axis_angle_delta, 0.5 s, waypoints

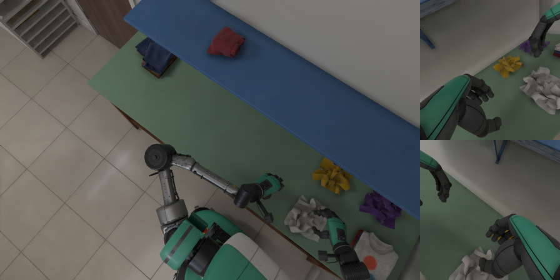R 428 -162 226, 1 30 -95, 93 35 12, 42, tips 14 18 124, 22 75 126, 4 75 126, -13 75 121, -27 77 109. L 419 31 217, 3 -30 -95, -96 24 -11, 40, tips 15 -19 124, 21 -74 125, 4 -74 125, -13 -75 121, -28 -77 109. Base. Camera 218 193 1219, 21 17 -96, 60 -80 0

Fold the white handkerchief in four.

right position: -0.5 -10.2 -13.0; rotation: -0.23 -0.74 0.63 23.6; gripper: 4.0; thumb: 0.1 0.1 0.1; index: -0.1 -0.1 0.0; middle: 0.0 0.0 0.0; ring: 0.0 0.0 0.0; little: 0.0 0.0 0.0
left position: -1.7 -16.2 -12.2; rotation: 0.47 -0.86 -0.20 18.6; gripper: 4.0; thumb: 0.0 0.0 0.0; index: 0.0 0.0 0.1; middle: 0.0 0.0 0.0; ring: 0.0 0.0 0.0; little: 0.0 0.0 0.0
